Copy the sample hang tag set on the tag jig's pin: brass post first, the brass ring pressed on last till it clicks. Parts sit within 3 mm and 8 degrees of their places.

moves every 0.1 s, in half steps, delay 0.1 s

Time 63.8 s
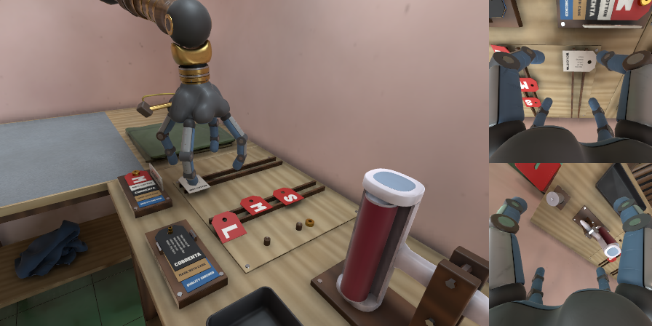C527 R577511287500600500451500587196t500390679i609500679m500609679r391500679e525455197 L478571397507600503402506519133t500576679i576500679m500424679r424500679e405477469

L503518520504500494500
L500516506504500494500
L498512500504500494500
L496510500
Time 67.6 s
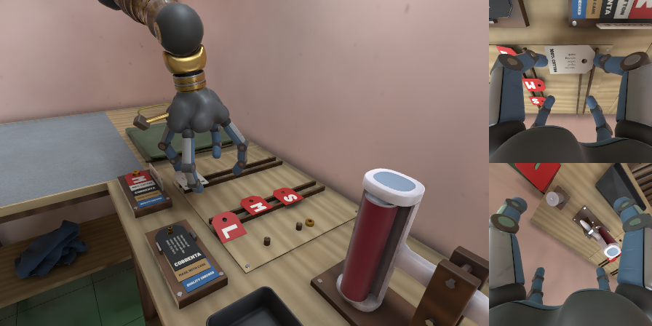C527 R577511287500600500451500587196t500390679i609500679m500609679r391500679e525455198 L480572387513599508403512520115t500569679i568499679m500434679r433500679e411480467

L499500396
L499500398498500498500
L498502408496500500500
L499504422496500498500e555528452
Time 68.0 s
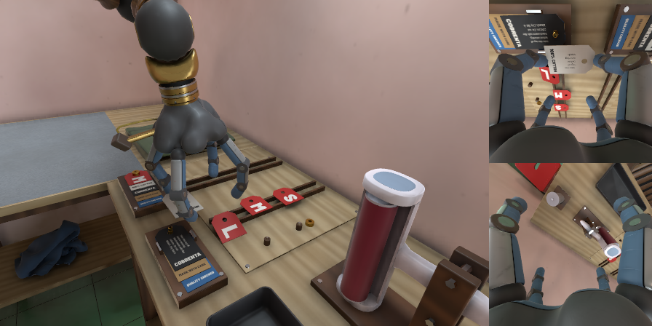C527 R577511287500600500451500587196t500390679i609500679m500609679r391500679e526455198 L481572364514599507403513520115t500569679i568499679m500434679r433500679e428488456

L500506444
L499508462
L498508478496500500500
L497510488
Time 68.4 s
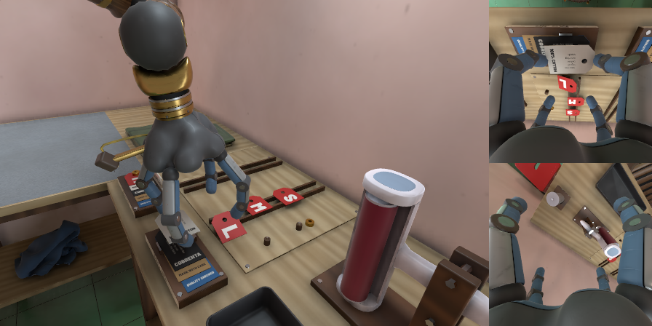C527 R577511287500600500451500587196t500390679i609500679m500609679r391500679e526455198 L481574352515599506403514520115t500569679i568499679m500434679r433500679e438494447

L496510496498500498500
L498506500
L498504502
hold
